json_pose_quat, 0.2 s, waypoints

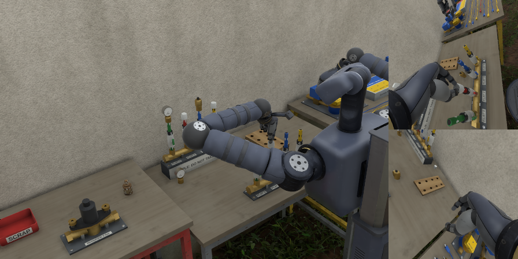R 502 -390 255, 0 1 -100, 87 49 1, 23, tips 15 21 124, 15 73 126, 6 43 74, -10 40 66, -22 39 59. L 386 41 233, 1 -1 -100, -58 81 -1, 1, tips 15 -35 124, 16 -58 126, 6 -44 74, -10 -40 66, -21 -39 60. Base. Camera -756 1034 1173, 75 -42 -50, -53 -85 -8
{"right": {"position": [0.502, -0.390, 0.255], "rotation": [0.000, -0.504, -0.864, -0.003], "gripper": 0.023, "thumb": [0.015, 0.021, 0.124], "index": [0.015, 0.073, 0.126], "middle": [0.006, 0.043, 0.074], "ring": [-0.010, 0.040, 0.066], "little": [-0.022, 0.039, 0.059]}, "left": {"position": [0.386, 0.041, 0.233], "rotation": [0.002, -0.304, 0.953, -0.004], "gripper": 0.001, "thumb": [0.015, -0.035, 0.124], "index": [0.016, -0.058, 0.126], "middle": [0.006, -0.044, 0.074], "ring": [-0.010, -0.040, 0.066], "little": [-0.021, -0.039, 0.060]}, "base": [0.000, 0.000, 0.000]}

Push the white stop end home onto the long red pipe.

{"right": {"position": [0.502, -0.390, 0.254], "middle": [0.006, 0.044, 0.074], "ring": [-0.010, 0.041, 0.066], "little": [-0.021, 0.039, 0.059]}, "left": {"position": [0.386, 0.042, 0.217], "rotation": [0.000, -0.304, 0.953, -0.001], "thumb": [0.015, -0.034, 0.125], "index": [0.016, -0.059, 0.125], "middle": [0.006, -0.044, 0.073], "little": [-0.021, -0.040, 0.059]}, "base": [0.000, 0.000, -0.001]}
